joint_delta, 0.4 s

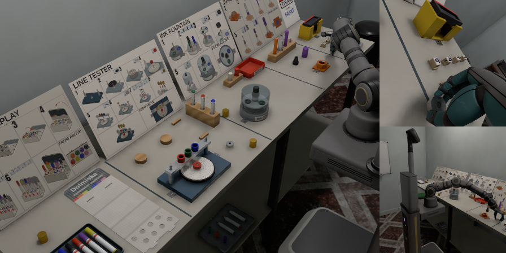R joints 33 65 -44 58 49 34 -11, 422 -528 872, 0 0 -100, 41 -91 0, 21, tips 13 21 104, 20 55 106, 5 55 105. Torso joints 531. Base. Camera -252 1382 1920, 50 -60 -62, -78 -63 -1

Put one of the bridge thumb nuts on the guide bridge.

R537294626637543578091485t501512497i499494498m500495499
